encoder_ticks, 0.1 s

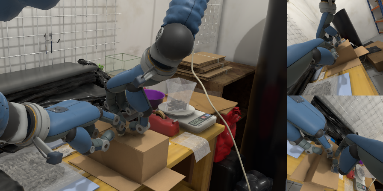R joints 107 -11 35 100 59 59 -50, 621 2 110, 3 -19 -98, 100 -8 4, 5, tips 29 53 176, 32 98 178, 11 70 116, -19 64 103. L joints 68 45 72 81 -7 -34 -115, 625 133 69, 8 -45 -89, -15 88 -46, 0, tips 56 -124 151, 50 -176 193, 9 -65 103, -18 -60 95. Torso joints 342. Camera 99 626 493, 57 -75 -33, -78 -62 6
3264,1922,2443,3191,2723,2719,1474,5,29,53,176,32,98,178,11,70,116,-19,64,103,2822,2563,2869,2969,1964,1665,739,0,56,-124,151,50,-176,193,9,-65,103,-18,-60,95,342

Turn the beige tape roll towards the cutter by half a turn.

3264,1922,2443,3191,2723,2719,1474,7,30,52,176,32,99,178,11,70,119,-18,64,106,2823,2564,2869,2970,1963,1666,739,0,56,-124,151,50,-176,193,9,-65,103,-18,-60,94,342
